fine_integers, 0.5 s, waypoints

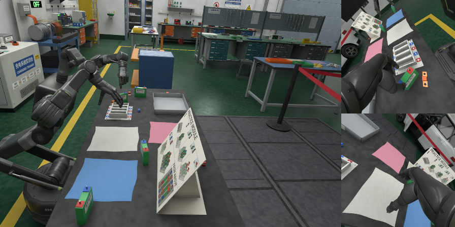R 447 -233 1005, 0 0 -100, 100 0 0, 96, tips 15 -12 123, 21 106 124, 4 106 125, -13 107 122, -28 104 102. L 435 235 948, -7 0 -100, -23 97 1, 32, tips 15 -14 124, 15 -79 125, 6 -44 74, -10 -40 66, -22 -39 60. Base. Camera 674 -1367 1513, 9 90 -44, 100 -6 8
44684,-23267,100525,-22197,-22193,30,9600,1492,-1202,12307,2112,10563,12425,394,10632,12533,-1256,10667,12163,-2815,10435,10223,43549,23459,94765,3528,-30528,-54,3189,1483,-1434,12418,1501,-7856,12497,647,-4390,7431,-995,-4012,6589,-2160,-3866,5965,0,0,0

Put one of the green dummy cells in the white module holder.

44682,-23262,100533,-22203,-22203,18,9600,1492,-1200,12307,2112,10562,12425,393,10631,12533,-1256,10666,12164,-2815,10434,10224,43511,23443,94685,8782,-30030,24,3600,1482,-1218,12417,1502,-8116,12498,642,-4392,7368,-1000,-4009,6583,-2138,-3862,5972,1,0,0
